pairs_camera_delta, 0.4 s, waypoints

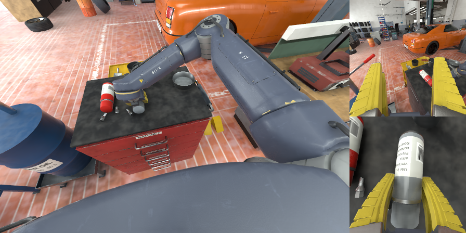R -210 -92 674, -13 5 99, 97 -19 14, 61. L -612 -103 183, 13 -78 62, 99 9 -10, 110. Camera 538, 0 -56 -83

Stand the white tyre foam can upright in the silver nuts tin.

R: position x=-24 y=-29 z=-32 rotation rx=-23.6 ry=+1.3 rz=+15.8 grip=-15 | L: position x=+0 y=+0 z=+0
